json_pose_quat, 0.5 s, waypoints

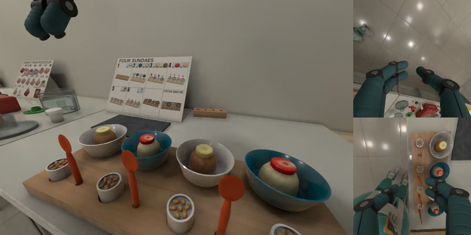R 346 -27 262, 2 -3 -100, 52 -85 4, 51, tips 0 -34 146, 12 33 147, -12 33 147. L 268 497 349, 21 16 -97, 48 84 24, 15, tips 0 17 145, 12 -16 146, -12 -16 147. Base. Head -40 22. Camera 179 -59 222, 71 -59 -37, -64 -77 0
{"right": {"position": [0.346, -0.027, 0.262], "rotation": [0.016, 0.962, 0.272, 0.008], "gripper": 0.051, "thumb": [0.000, -0.034, 0.146], "index": [0.012, 0.033, 0.147], "middle": [-0.012, 0.033, 0.147]}, "left": {"position": [0.268, 0.497, 0.349], "rotation": [0.079, 0.258, 0.957, 0.106], "gripper": 0.015, "thumb": [0.000, 0.017, 0.145], "index": [0.012, -0.016, 0.146], "middle": [-0.012, -0.016, 0.147]}, "base": [0.000, 0.000, 0.000], "head": [-0.694, 0.384]}

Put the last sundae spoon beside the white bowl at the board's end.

{"right": {"position": [0.339, -0.026, 0.273], "rotation": [0.011, 0.962, 0.273, 0.010], "gripper": 0.050}, "left": {"gripper": 0.016}}
